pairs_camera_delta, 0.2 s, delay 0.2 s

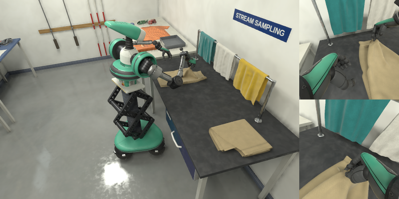R 408 -339 1857, -1 56 83, 96 -24 17, 0, tips 14 39 124, 22 52 126, 1 51 125, -13 47 122, -28 49 109. L 195 -440 1996, 19 97 13, -97 21 -15, 44, tips 15 -17 124, 21 -76 126, 4 -76 125, -12 -77 122, -28 -79 109. Base. Camera 1830, -7 -78 -62

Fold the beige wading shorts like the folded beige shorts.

R: position x=-21 y=-19 z=+26 rotation rx=-0.4 ry=-3.6 rz=-2.8 thumb thumb_x=+7 thumb_y=+40 thumb_z=-23 index index_x=-4 index_y=-25 index_z=-13 middle middle_x=+3 middle_y=-11 middle_z=-6 ring ring_x=+0 ring_y=+0 ring_z=+0 little little_x=+0 little_y=+0 little_z=+0 | L: position x=-35 y=-7 z=+13 rotation rx=-0.2 ry=-3.2 rz=-2.7 grip=-1 thumb thumb_x=+0 thumb_y=+0 thumb_z=+0 index index_x=+0 index_y=+0 index_z=+0 middle middle_x=+0 middle_y=+0 middle_z=+0 ring ring_x=+0 ring_y=+0 ring_z=+0 little little_x=+0 little_y=+0 little_z=+0 | base forward=+7 left=+9 turn_left=-4.3
